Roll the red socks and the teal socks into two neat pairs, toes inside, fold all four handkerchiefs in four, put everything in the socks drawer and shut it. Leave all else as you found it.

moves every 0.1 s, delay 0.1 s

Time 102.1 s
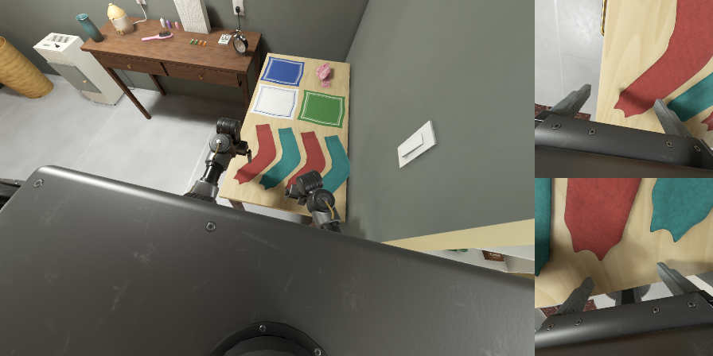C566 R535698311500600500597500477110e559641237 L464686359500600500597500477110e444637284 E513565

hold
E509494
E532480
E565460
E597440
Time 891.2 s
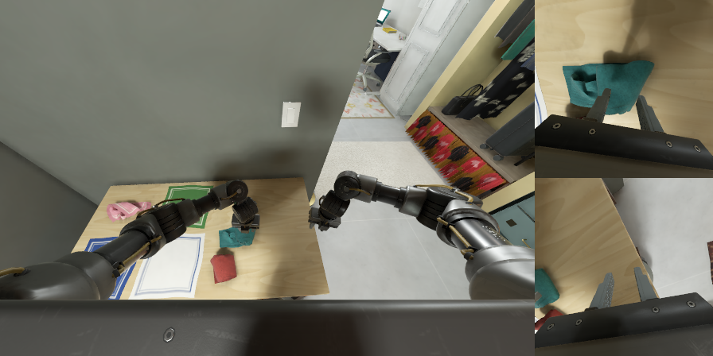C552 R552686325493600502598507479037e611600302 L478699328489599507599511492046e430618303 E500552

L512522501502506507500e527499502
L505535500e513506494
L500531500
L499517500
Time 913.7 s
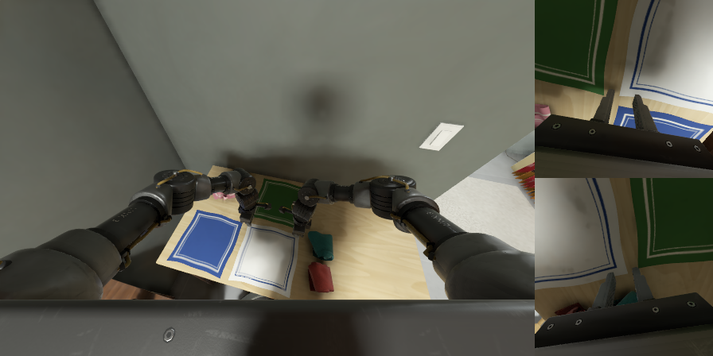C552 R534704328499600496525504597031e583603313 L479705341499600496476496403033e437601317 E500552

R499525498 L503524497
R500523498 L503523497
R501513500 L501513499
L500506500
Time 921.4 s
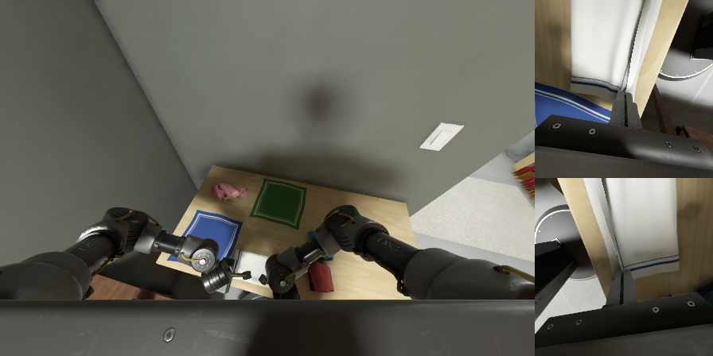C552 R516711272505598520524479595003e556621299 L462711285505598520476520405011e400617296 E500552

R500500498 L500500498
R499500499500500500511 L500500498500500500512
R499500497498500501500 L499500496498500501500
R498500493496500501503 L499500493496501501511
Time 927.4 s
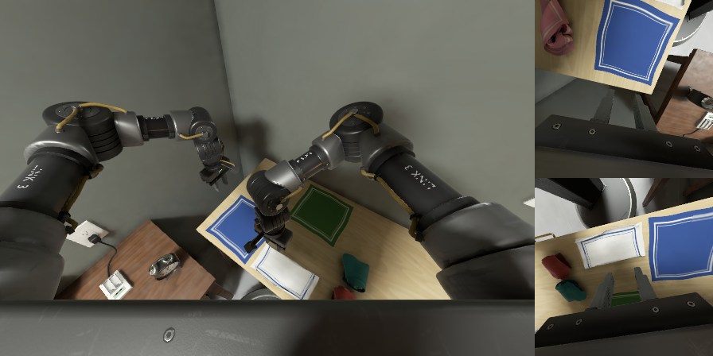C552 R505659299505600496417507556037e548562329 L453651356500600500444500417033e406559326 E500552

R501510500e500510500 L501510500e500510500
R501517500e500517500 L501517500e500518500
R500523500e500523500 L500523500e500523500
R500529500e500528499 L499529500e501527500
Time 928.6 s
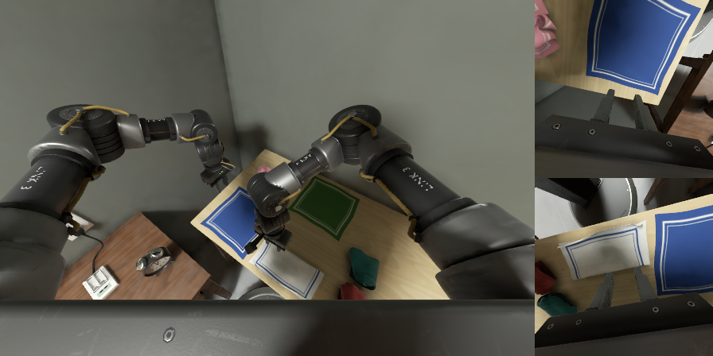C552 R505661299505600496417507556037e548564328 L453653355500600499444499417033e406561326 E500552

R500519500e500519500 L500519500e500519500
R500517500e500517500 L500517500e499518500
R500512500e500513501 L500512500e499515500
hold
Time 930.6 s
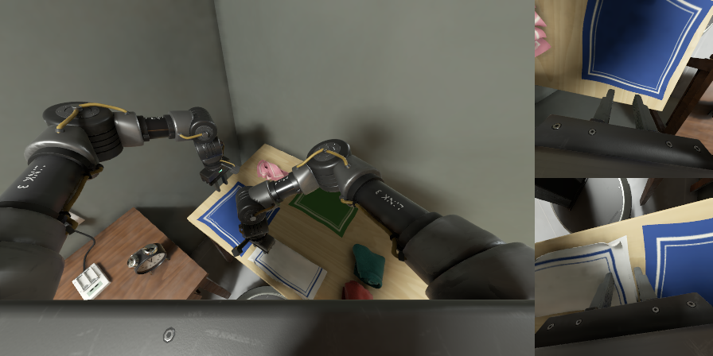C552 R493681303505600497417506556036e539581322 L453651356500600500444499417033e405559326 E500552

R501502499
R503502498500500500487
R505502497
R506502496499500499490
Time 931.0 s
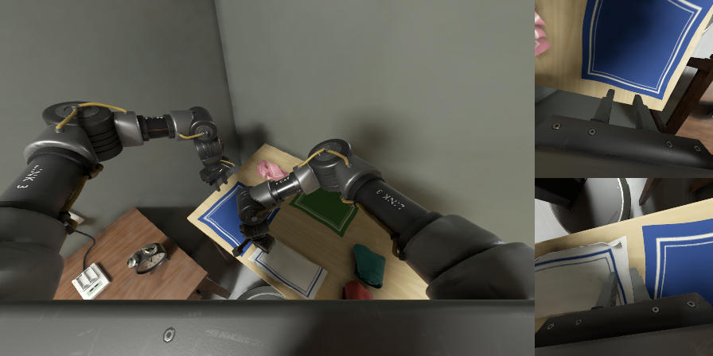C552 R494681302504600497417505556024e540581322 L453651356500600499444499417033e406559326 E500552

R506502496499500499490
R505502497500500500493
R506502497500500500493
R505502498
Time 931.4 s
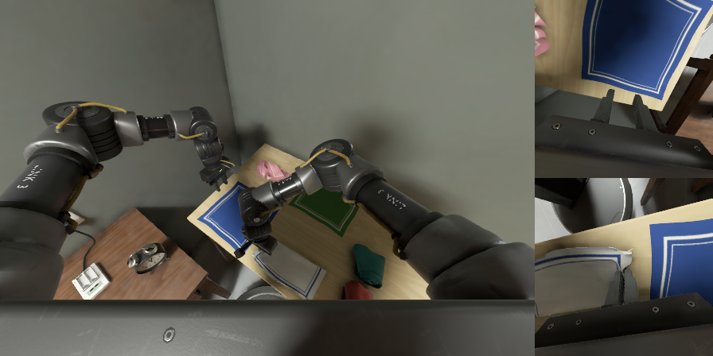C552 R495681301505600497417506556004e541582323 L453651356500600500444500417033e406559326 E500552

R503502498500500499495
R502502499
hold
hold
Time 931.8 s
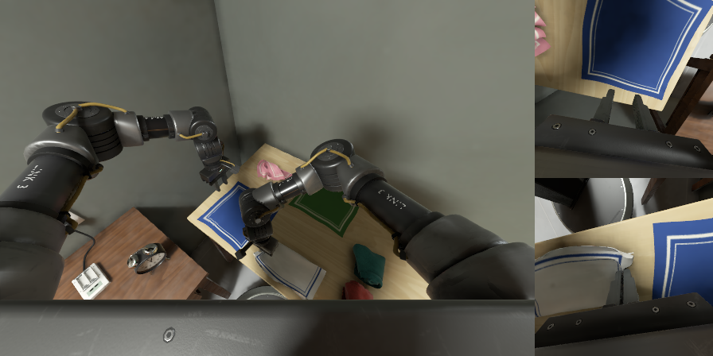C552 R496681301505600497417506556002e541582323 L453651356500600500444499417033e406559326 E500552

R502500499500500501500
R506492496502500503500
R511481493503500505500
R517473490504500506500
R522471486503500505500
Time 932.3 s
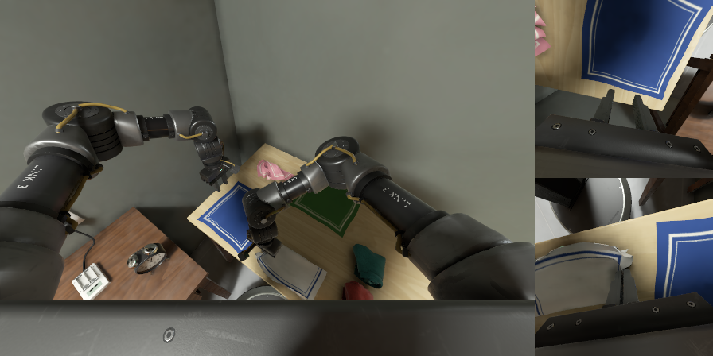C552 R499676299500600500417500556002e548578325 L453651356500600499444499417033e406559326 E500552

R525470483503500505500
R529470480504500506500
R533476478505500507500
R535485476505500508500e512490503
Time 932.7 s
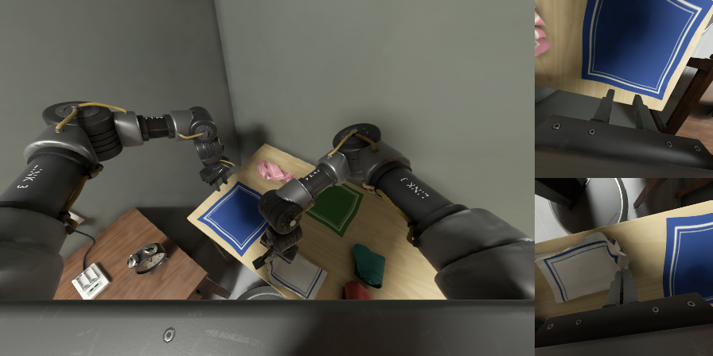C552 R508665292493600505417491556002e555573328 L453651356500600499444499417033e406559326 E500552

R535498476505500508500e508500500
R534509478506500508500e514520496
R531519480506500508500e536545489
R527524481505500509500e571562473
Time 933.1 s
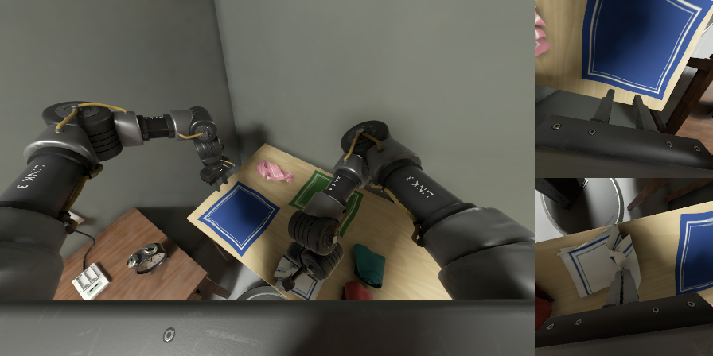C552 R525664282479597514420475554002e565580326 L453651356500600500444500417033e406559326 E500552

R521521485504500507500e584558465
R514514490503500504500e580546459
R507510491502500503500e582543444
R504510491501500503500e586546423
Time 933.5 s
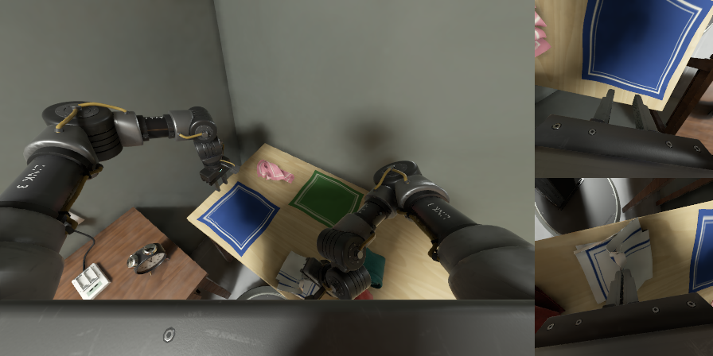C552 R531672276472594519422466553002e597601309 L452651356500600500444499417033e405559326 E500552

R507509494502500503500e584542403
R513509495e572532395
R517510494e557520397
R513506496502500501500e535509425
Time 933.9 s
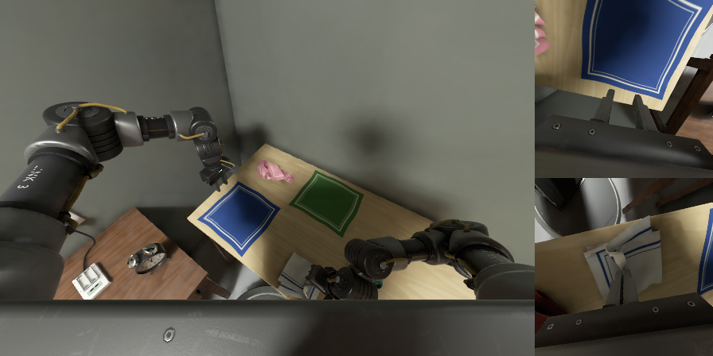C552 R536677273470593519423464553002e626615270 L452651356500600499444499417033e405559326 E500552

R505501500e516502463
R499499502e505501488
Re500501497
hold
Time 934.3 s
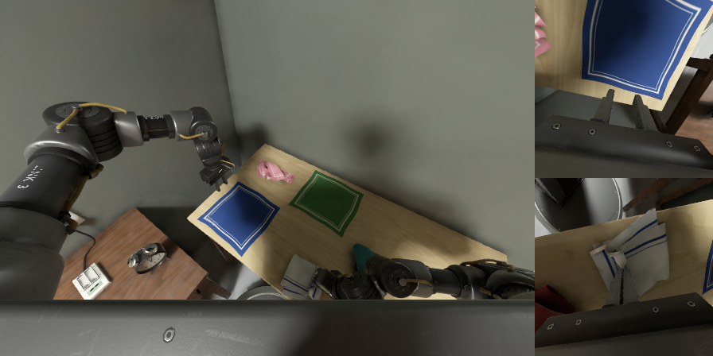C552 R539678272469593521423463552002e630615261 L453651356500600500444499417033e406559326 E500552

hold
hold
hold
R504501496499500498500
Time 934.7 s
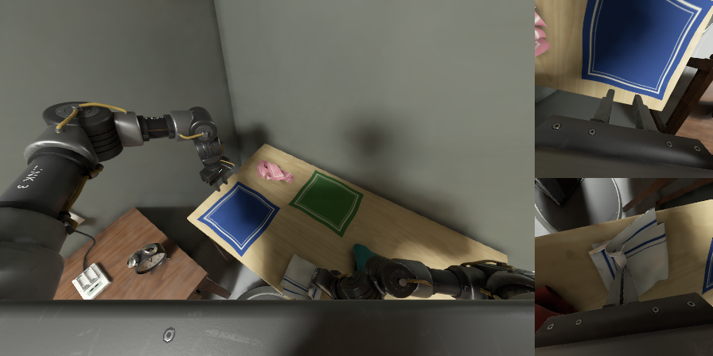C552 R539678272469593521423463552002e630615261 L453651356500600500444499417033e405559326 E500552

R508502491498500497510
R505501491497500497506
R502500495497500496510
R500500499497500496500
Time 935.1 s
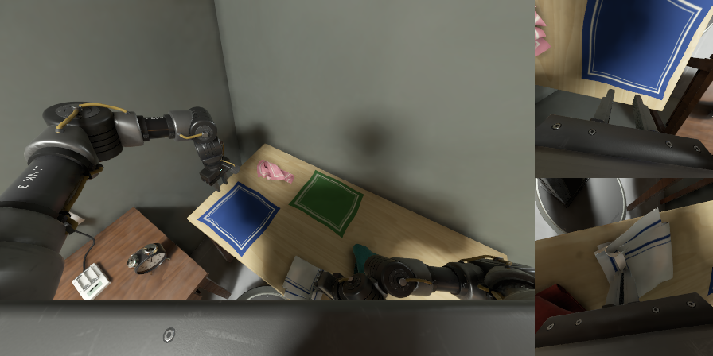C552 R541678269472594518422467553012e625614273 L452651356500600500444499417033e405559327 E500552

R502501501496500495503e457485572
R502502499495500494500e433476586
R505502500495500492505e416466587
R508502502495500490500
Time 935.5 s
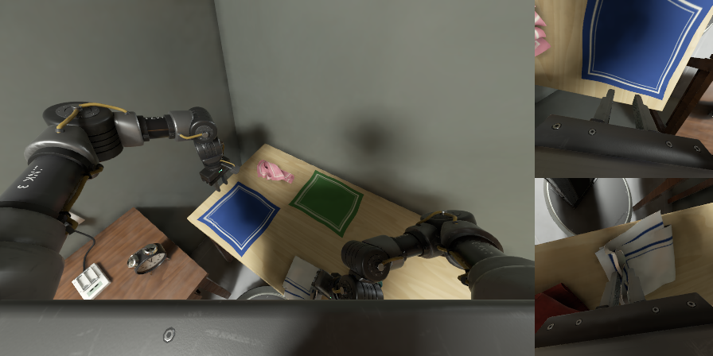C552 R540678268477596514421473554015e610608296 L453651356500600500444499417033e405559326 E500552

R507501502494500489500
R505502500493500489500
R505502499493500488500e454483520
R504501498493500489500e461484516
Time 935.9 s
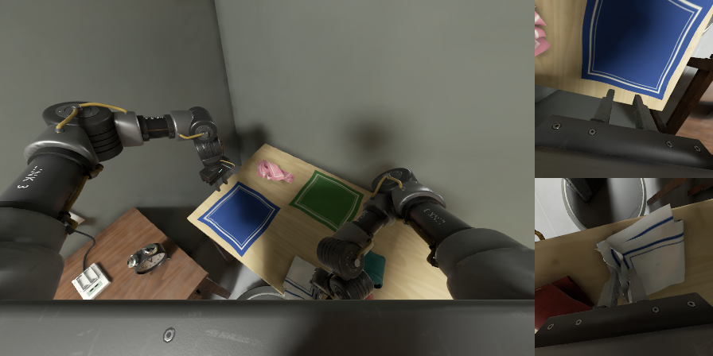C552 R543679268492600505418491556020e580597318 L453651356500600500444499417033e406559326 E500552

R502501498493500490503e473487511
R503501497495500493500
R506500496
R509500494
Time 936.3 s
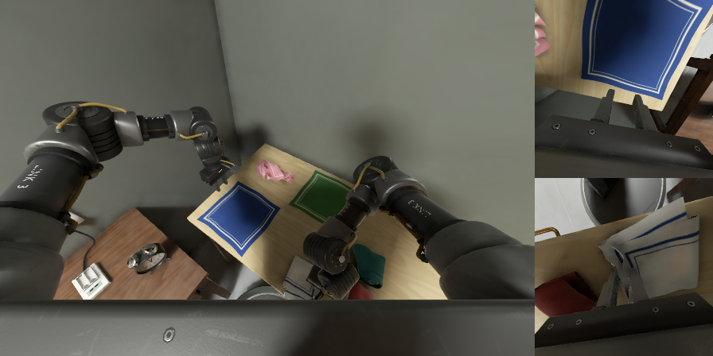C552 R545679268504600497417504556023e573593320 L453651355500600499444499417033e406559326 E500552

R510501494
R509501494
R507499494500500500509
R506490495501500502500e492494502
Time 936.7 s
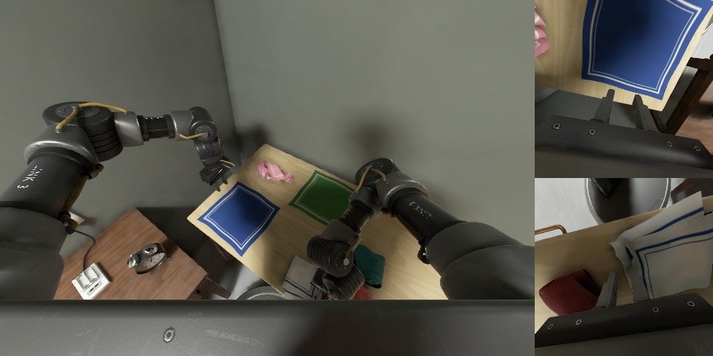C552 R548679265504600497417505556030e575595319 L453651356500600500444499417033e405559326 E500552

R505480497503500504500e481485510
R503478511503504503500e497475514
R501483528501509501500e526467511
R500487539500511500500e547466506
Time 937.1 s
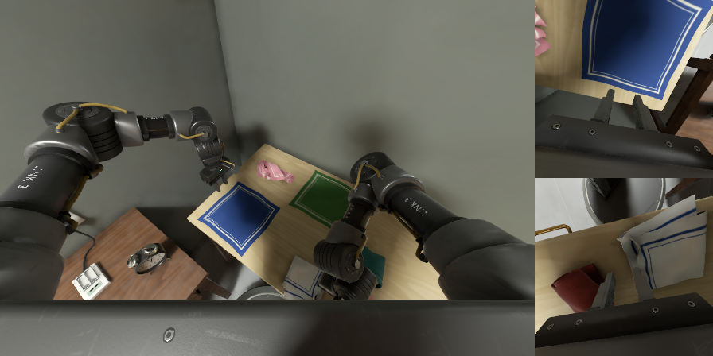C552 R550672268500600500420500560032e576586324 L453651356500600500444500417033e406559326 E500552

R499487541500511500500e546469503
R497488536500513500500e532473502
R494491530500514500500e518477503
R492492527500515500500e510481502
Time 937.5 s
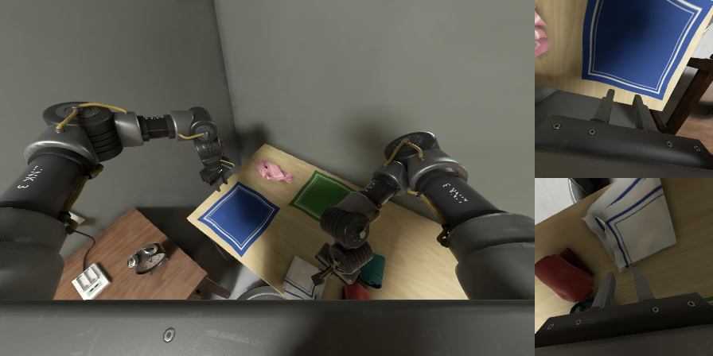C552 R549667283500600500432500573032e589574324 L452651356500600499444499417033e405559326 E500552

R492492527500515500500e509481503
R493493526500515500500e505482503
R494493526500515500500
R493492526500515500500
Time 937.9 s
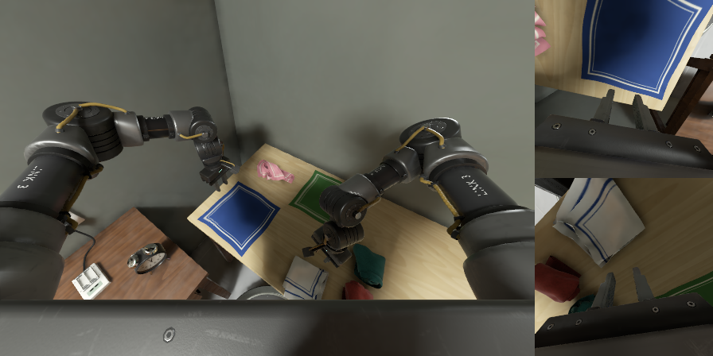C552 R546664294500600500449501586032e591566325 L453651356500600500444499417033e406559326 E500552

R493492525500514500500
R495495518500510500500
R498498507
hold
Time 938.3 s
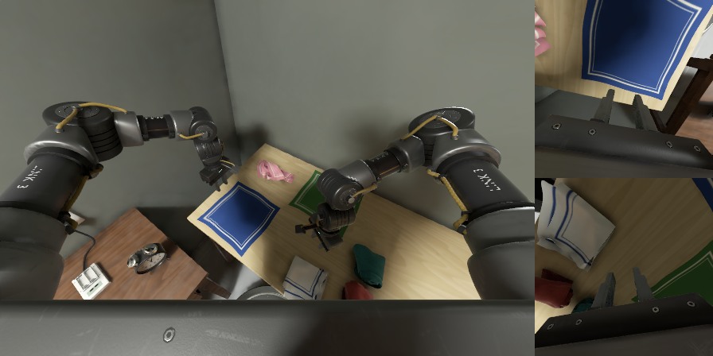C552 R544661303501600499465501594032e593563326 L453651356500600500444499417033e406559326 E500552

hold
hold
hold
R492503510500507500500 L503505506500500500503
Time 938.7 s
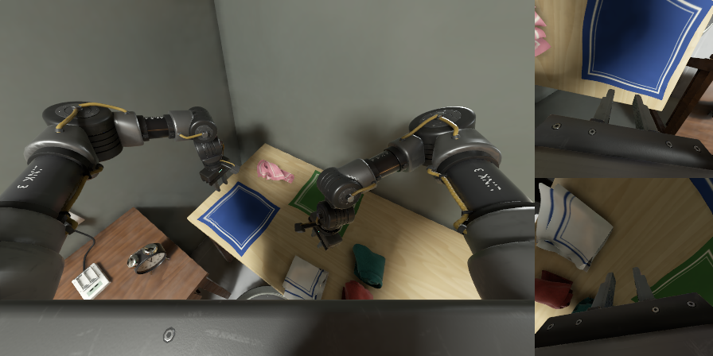C552 R544661303500600500465501594032e592563326 L453651356500600500444499417033e406559326 E500552

R483506521500514500503 L506511511500501500500
R479507527500517500500 L507513514
R479507526500517500500 L506513515500501500500
R480506525500517501500 L506513514500501500500
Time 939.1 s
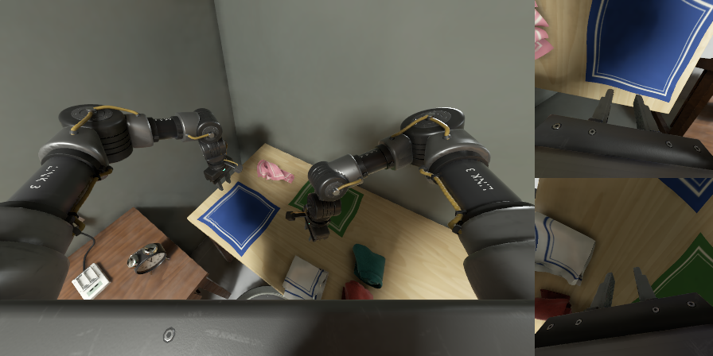C552 R536664313501600499486501599035e587564327 L455656361500600499443499418036e412562327 E500552

R480506525500517501500 L507513513
R480506526501518500500 L507512514500501500500
R480506525500517500500e479504503 L507512514
R479506526500517500500e479502503 L506513514501501500500
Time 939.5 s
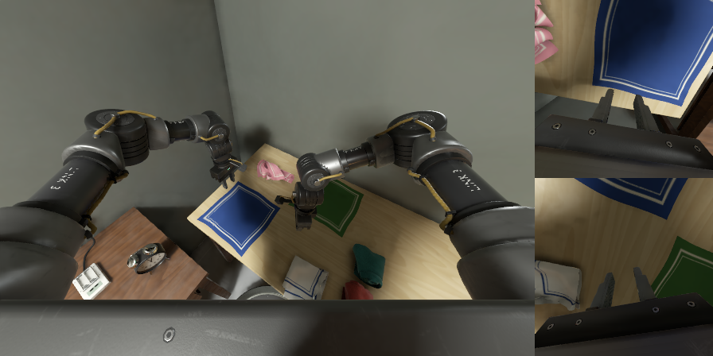C552 R528667323500600499511501599035e580567328 L458661367500600499442499418036e420566329 E500552

R479506526500517500500 L507512514501501500500
R479507525500517500500 L508512515
R480506525500517500500 L507512514500501500500
R481506526501518500500 L507513514
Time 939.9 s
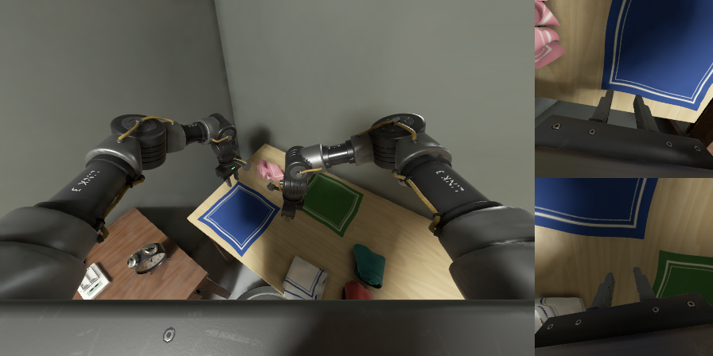C552 R519670334500600498536502593035e571569329 L461667373500600499441499419036e430570329 E500552

R480506526501518500500 L507513514500501501500
R479507525500517501500 L506513514500501501500
R481508523500515501500 L506514513
R488517515501510500500 L504521508
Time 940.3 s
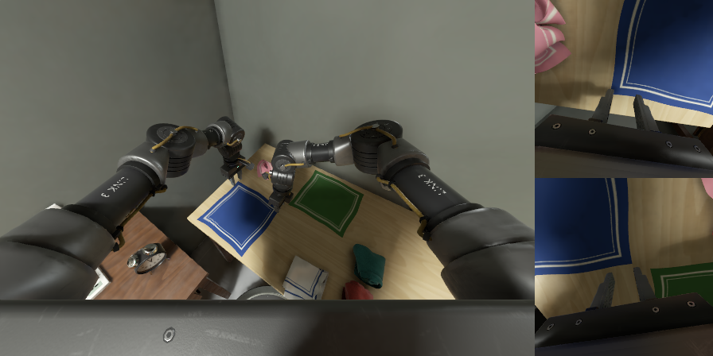C552 R511673345499600498558502582035e561573328 L464673378499600498440498420036e447576327 E500552

R496525506 L502526503501501500500
R500523500 L501522501
R500514500 L500514501
hold
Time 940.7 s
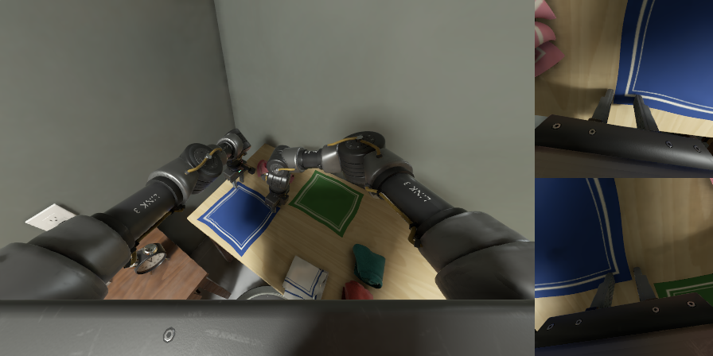C552 R509681346499600499561501580035e557579326 L464681379499600499439499420036e456586322 E500552

R500502499500500500495 L499502500500500500493
R500502498 L498502499
R499502497500500500488 L498502498500500500490e491495504
R498502497 L498502497500500500490e488494505
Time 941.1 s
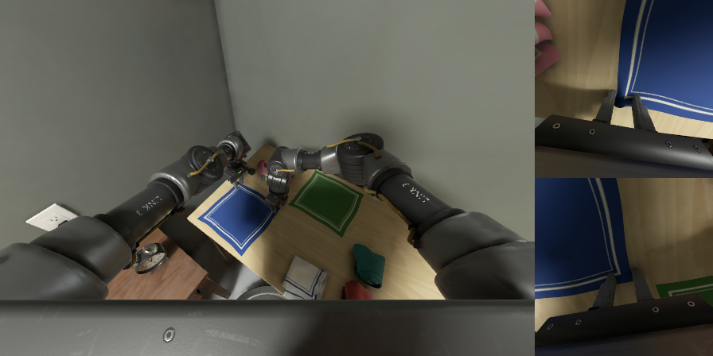C552 R509681346499600499561501580022e557580326 L464681379499600499439498420020e455585323 E500552

R498502497500500500490 L497502497500500500493e488495504
R497502496500500500490 L497502497e490496503
R498502496500500500494 L497502497500500500493e489497502
R497502495500499500494 L497502496500500500493e486497502
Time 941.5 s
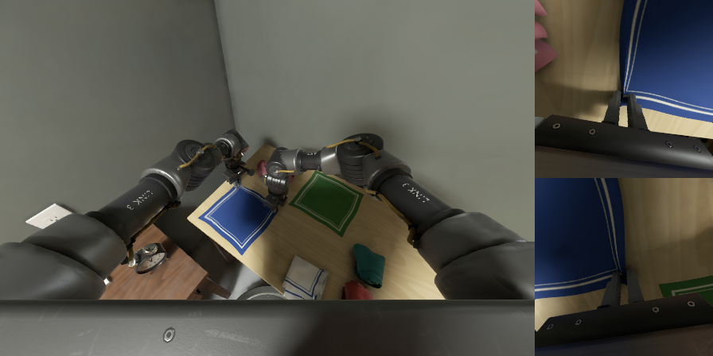C552 R508681345499600499561501579003e557580326 L463681378499600499439499420003e450583324 E500552

R498502496 L496502496500500500495e485497503
R498502497499500500495 L497502497e489498501
Le497500500
R500502499500500500500 L499502499
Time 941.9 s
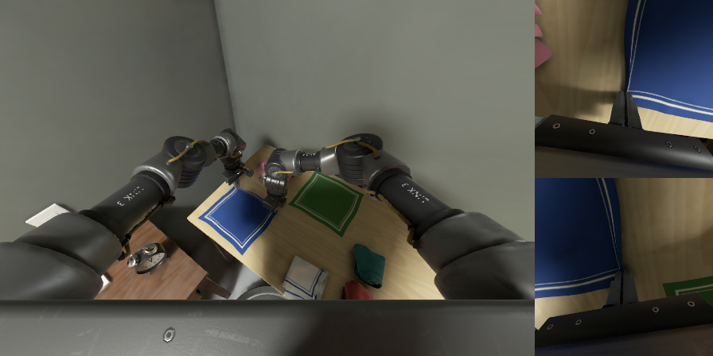C552 R507681344499600499561502580002e556580326 L462681377499600499439499420002e447581325 E500552

hold
hold
R497492494500500499500e498492502 L495493494500500499500
R492482489 L491482489501500499500
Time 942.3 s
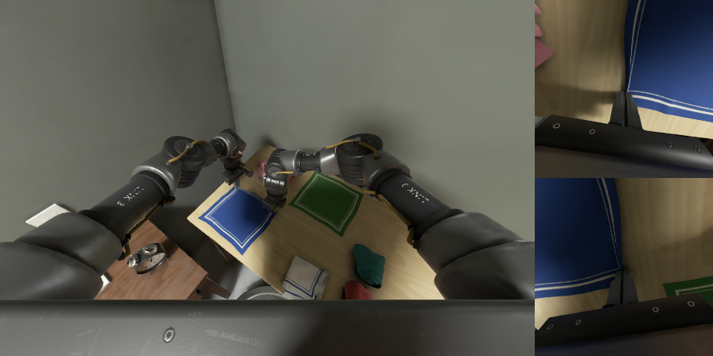C552 R507680343499600499561501580002e556579326 L461681375499600499439499420002e442580326 E500552

R487474484501500499500 L487472485
R484472479501500498500 L484470479501500499500
R482470475502500498500 L481469475501500498500
R479471472e483483502 L479470472502500498500
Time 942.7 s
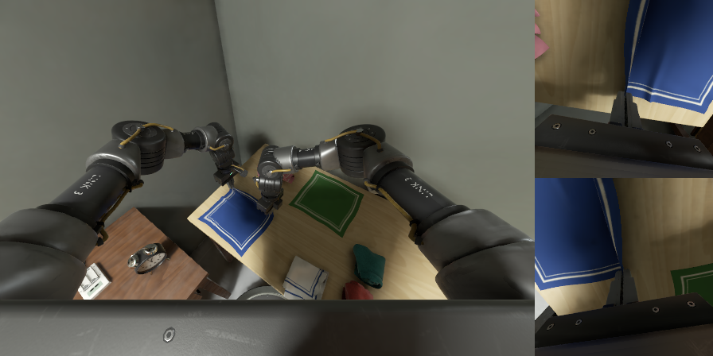C552 R501669335501600501561498580002e554573328 L455669368501600501439501420002e419570328 E500552

R476477468501500499500e475478501 L475475468502500498500
R474486466502500498500e468484497 L473484466502500498500
R474497466502500498500e466498493 L473496466502500498500e454501482
R476508467502500498500e465510489 L475507468502500498500
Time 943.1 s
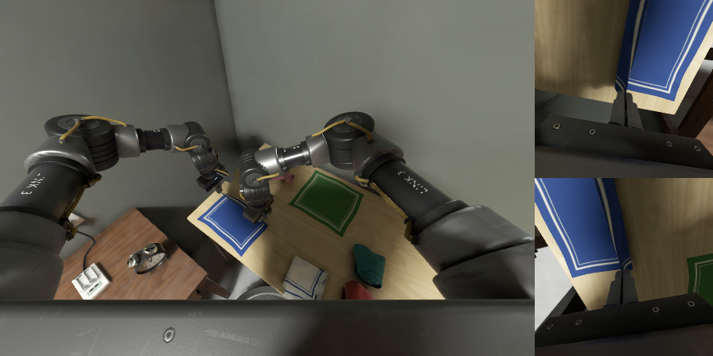C552 R490662321503600504561495579002e542567327 L445663354503600505440506420002e397566322 E500552

R478519470502500498500 L477518470502500498500
R480524472502500498500 L479523473502500498500
R481526474502500499500 L480526474
R482526476502500499500 L481525476502500499500
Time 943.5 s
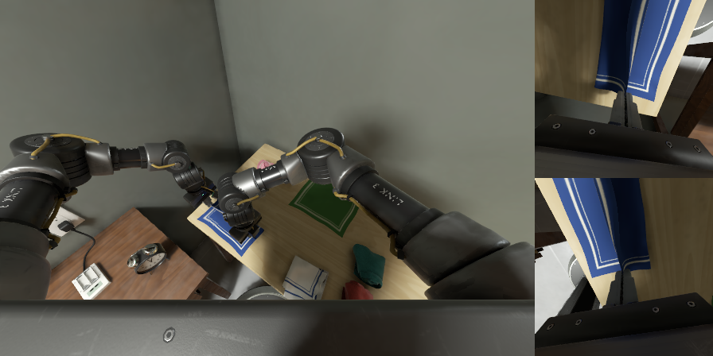C552 R481671309506600507560491579002e529575320 L436672342506600507440509421002e384572314 E500552

R485523479 L484523479
R488518484 L487518484
R494510491 L493511491
R498504497 L498504497
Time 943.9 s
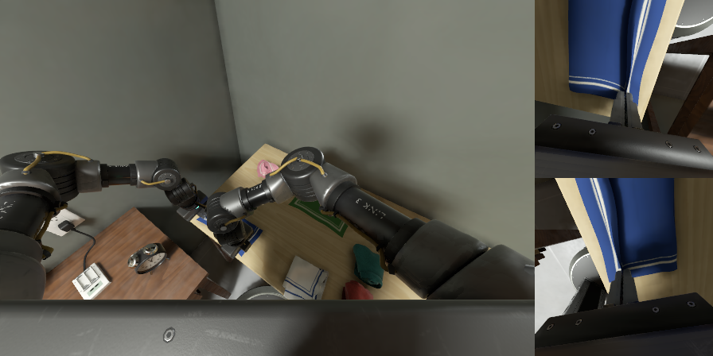C552 R476679302506599508560490579002e522582315 L430679335506599508440511421002e379577309 E500552

hold
hold
hold
R500500499 L498500499
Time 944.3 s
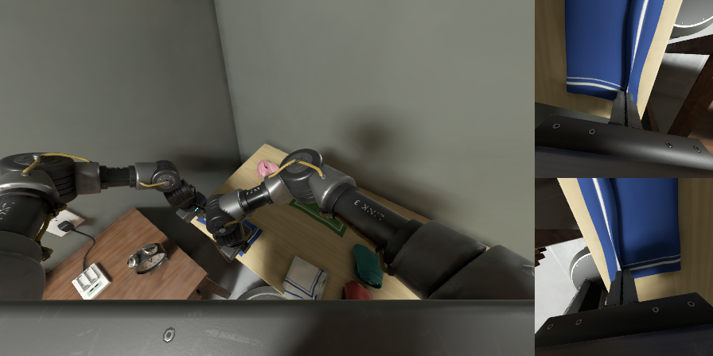C552 R476679302506599508560490579002e522582315 L430679335506599508440510421002e378577308 E500552

R499501498500500500510 L497501498500500500510
R499501498500500500506 L498501497500500500506
R500500498499500500510 L499500498499500501510
R500500499499500501500
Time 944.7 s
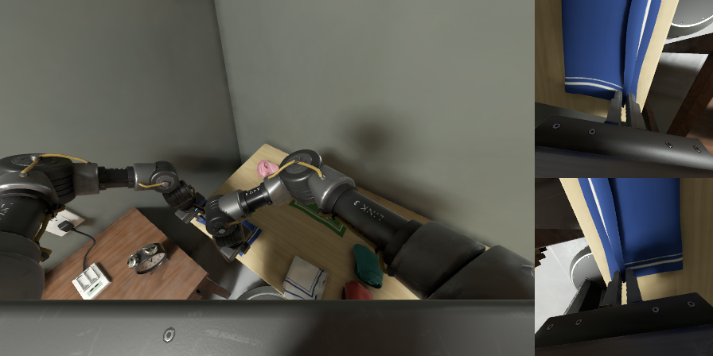C552 R476680302506600508560490579007e521582314 L429680334506600508440510421006e378577308 E500552

R499500499499500501512 L500500499499500501513
R498500498497500502500 L498500497497500502500
R497500496495500504503 L497499496495500503503
R497501495493500505500 L497500496493500505500
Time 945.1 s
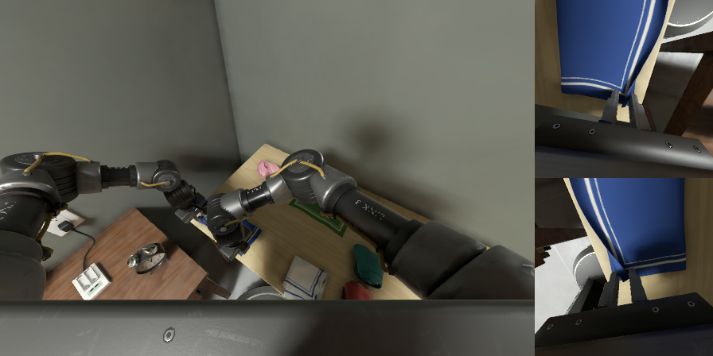C552 R475680301503600503561495579022e524583316 L428680333503600504440505420022e380577309 E500552

R497501495492500506500 L497501496492500506500
R497501495494500505500 L496501495494500505500
R496501494 L496501494
R494500492 L495501492
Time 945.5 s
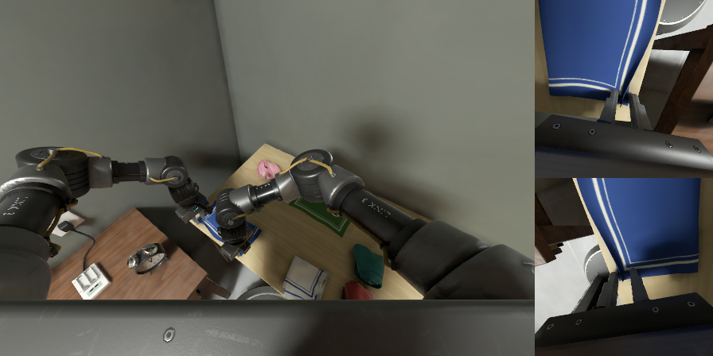C552 R473680298497600495560506579022e527585316 L426680331497600496440494420022e383576312 E500552

R493500492 L494500491
R494500493 L494500493
R496498493501500499509 L495497494501500500509
R497484494503500498500 L497483494502500498500
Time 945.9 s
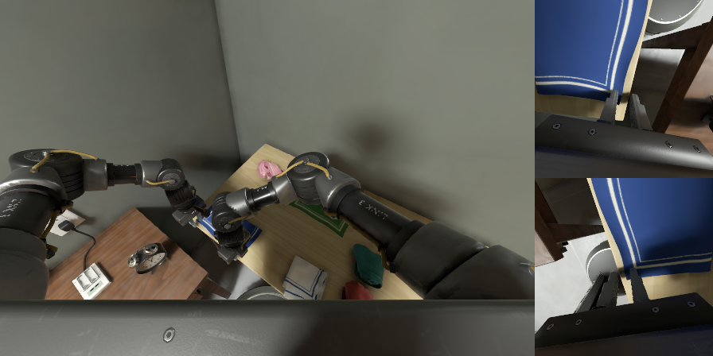C552 R471680295497600496560505579027e525585315 L424680328497600496440495420023e381576310 E500552

R498470496504500497500 L497470495504499497509
R508474501 L499476499503493498500e487484495
R521487506501499499500 L502490503501486499500e499493501
R529495511 L506498506499483500500
